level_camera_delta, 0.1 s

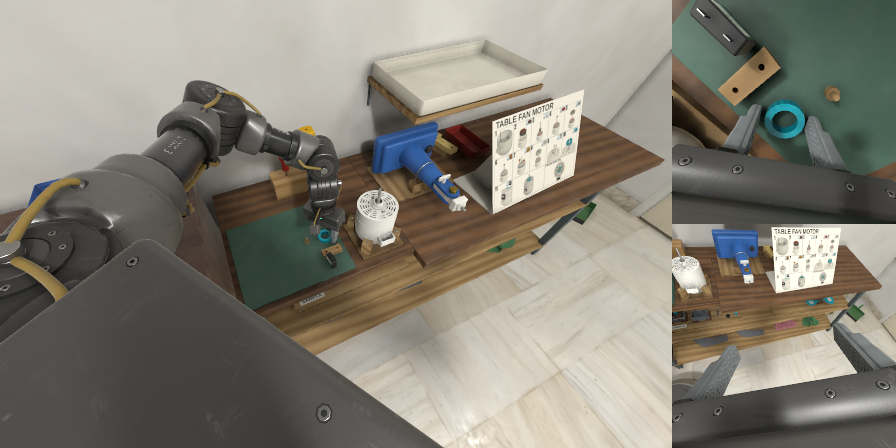R 535 271 56, 4 56 83, 91 -35 20, 110. L -34 687 500, 0 100 0, -89 0 45, 53. Base. Head 33 52. Camera 712, 0 79 62, 100 0 0

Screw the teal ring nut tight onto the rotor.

R500500500 L500500500500500500460 B500500500
